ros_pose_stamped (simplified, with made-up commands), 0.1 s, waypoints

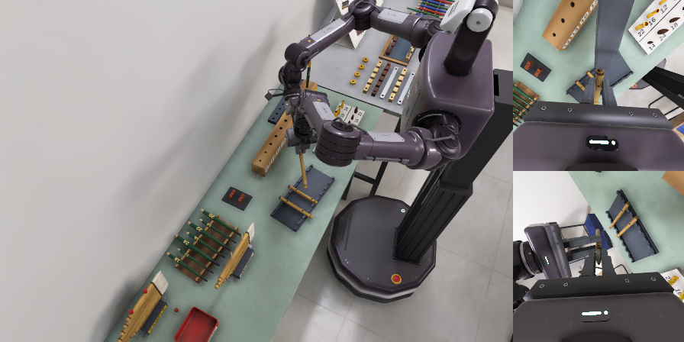R 471 44 1019, -34 77 -54, 26 -47 -84, 10. L 448 95 990, 4 -9 -100, -91 -42 0, 12. Base. Camera 331 986 2220, 17 -52 -84, -96 -27 -3
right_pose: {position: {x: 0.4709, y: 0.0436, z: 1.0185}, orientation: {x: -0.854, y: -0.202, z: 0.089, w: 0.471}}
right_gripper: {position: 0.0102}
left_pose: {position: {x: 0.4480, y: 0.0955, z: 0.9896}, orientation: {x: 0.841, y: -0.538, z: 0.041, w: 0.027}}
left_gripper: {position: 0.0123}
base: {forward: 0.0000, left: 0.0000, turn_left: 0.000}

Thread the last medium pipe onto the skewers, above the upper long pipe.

right_pose: {position: {x: 0.4691, y: 0.0466, z: 1.0164}, orientation: {x: -0.854, y: -0.200, z: 0.092, w: 0.472}}
right_gripper: {position: 0.0000}
left_pose: {position: {x: 0.4495, y: 0.0924, z: 0.9908}, orientation: {x: 0.841, y: -0.538, z: 0.042, w: 0.026}}
left_gripper: {position: 0.0003}
base: {forward: 0.0001, left: 0.0007, turn_left: 0.000}
